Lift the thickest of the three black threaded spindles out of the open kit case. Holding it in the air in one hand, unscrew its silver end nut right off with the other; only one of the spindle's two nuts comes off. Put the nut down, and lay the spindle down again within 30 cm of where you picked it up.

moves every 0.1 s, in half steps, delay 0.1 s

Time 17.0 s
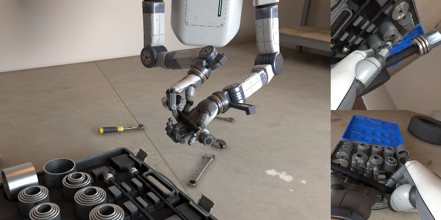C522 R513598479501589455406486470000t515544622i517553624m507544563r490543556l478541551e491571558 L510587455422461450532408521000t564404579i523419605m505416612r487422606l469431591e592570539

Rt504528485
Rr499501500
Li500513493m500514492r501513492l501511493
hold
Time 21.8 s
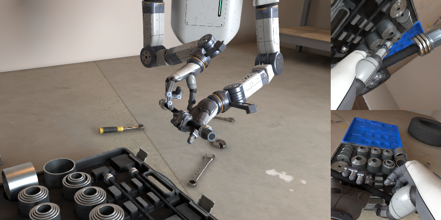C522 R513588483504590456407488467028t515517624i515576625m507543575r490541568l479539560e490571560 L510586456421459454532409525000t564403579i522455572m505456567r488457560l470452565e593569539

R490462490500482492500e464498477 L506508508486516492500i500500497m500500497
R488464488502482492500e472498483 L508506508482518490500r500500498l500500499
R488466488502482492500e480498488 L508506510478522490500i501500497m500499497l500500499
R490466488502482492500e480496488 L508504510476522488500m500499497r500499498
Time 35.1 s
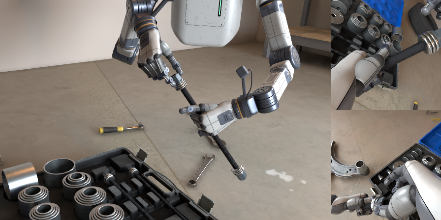C522 R506563466564577497470521407028t518516624i515576625m507543575r490540567l479539560e466564543 L520595479433525570559461571000t564404579i523458557m505457552r488458550l471454561e598561521

R476518474t497501500 Li500499500m500499501r500499501
R491502460
R513486462t500503500
R528474481 Li500499499m500498500r500499497
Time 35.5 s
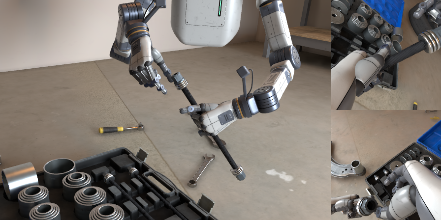C522 R502566460564577497470522407029t512516624i515576625m507543575r490540567l479539560e466562539 L520595479432524570559461571000t564404579i522458558m505457553r488457552l471454561e598561521

R532472507t503501500 Li500499500m500499501r500499501l500500499
R525478528t504499500
R509496540t502496501 Lr500499501
R489512540t500495501 Li500498498m500498499r500499498l500500498
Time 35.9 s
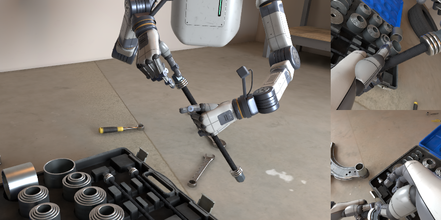C522 R508561463564577497470521407025t517520624i515576625m507543575r490540567l479539560e467563539 L520595479433525570559462571000t564404579i522458559m505457553r488457552l471454561e598562521

R472522519 Lr500499496
R468526495t498499500
R477518472
R493504460
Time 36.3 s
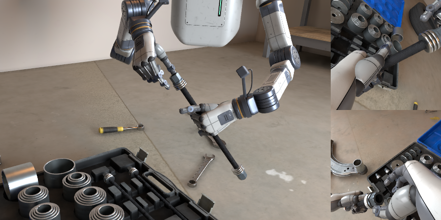C522 R502566465564577497470522407031t515514625i515576625m507543575r490540567l479539560e464563543 L520595479432524570559461571000t564404579i522457557m505456552r488458550l471455561e598561521

R513484464t500503499
R528474481t502503499
R532472505
R525480528t503499500
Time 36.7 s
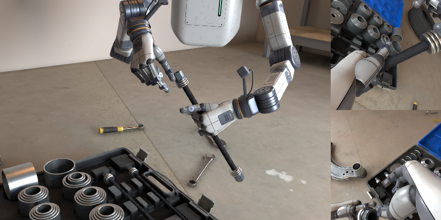C522 R505563459564577497470522407024t513520623i515576625m507543575r490540567l479539560e467562536 L521595479432524570559462571000t564404579i522458557m505457552r488458550l471454561e598562521

R507496540t502496501
R487512540t500496501
R474522520t498497501
R468526495t497499500
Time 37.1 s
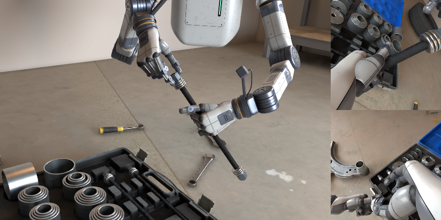C522 R505563466564577497470522407029t518516625i515576625m507543575r490540567l479539560e465564543 L520595479433525570559461571000t564404579i522458557m505457552r488458550l471455560e598561521

R476518474
R491502460
R513486464t500503500
R528474479t502503500 Lm500499501r500499501
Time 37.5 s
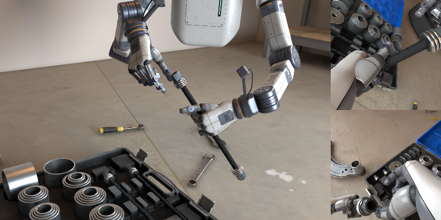C522 R501565460564577497470522407029t513515624i515576625m507543575r490540567l479539560e465562539 L520595479432524570559461571000t564404579i522458557m505457552r488458550l471455561e598561521

R532472505 Li500499500
R525480528t504499500 Li501498500m500498500r500499498
R507496540t502496500
R489510540 Lm500498500
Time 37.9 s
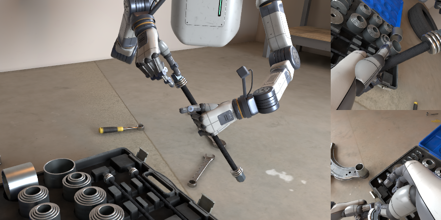C522 R507560462564577497470521407025t517520624i515576625m507543575r490540567l479539560e466562539 L520595479433525570559462571000t564404579i523458557m505457552r488458550l471454560e598562521

R474522520t498497500
R466526495
R474518474t497501500 Li500499500m500499501r500499501
R493502460
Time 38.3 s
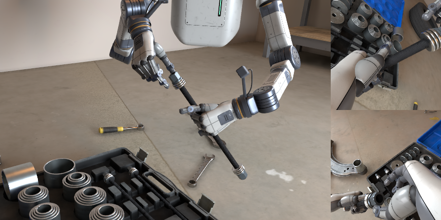C522 R501565465564577497470522407031t515514624i515576625m507543575r490540567l479539560e464563543 L520595479433524570559461571000t564404579i523458557m505457552r488458550l471455560e598561520

R515486464t500503500
R528474479 Li500498499m500498500r499499497
R530472505t503501501 Ll500500498
R525480528t504499501 Lr500499497
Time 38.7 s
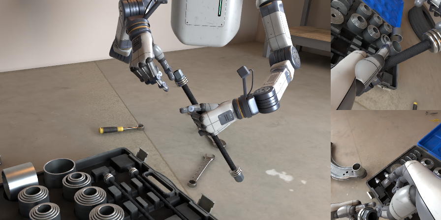C522 R504562459564577497470522407025t513520624i515576625m507543575r490540567l479539560e466561536 L520595479432524570559462571000t564404579i523458557m505457552r487458551l471454561e598562521

R509496542t502496501
R489512540
R472522519t499497500
R466526495t498499500
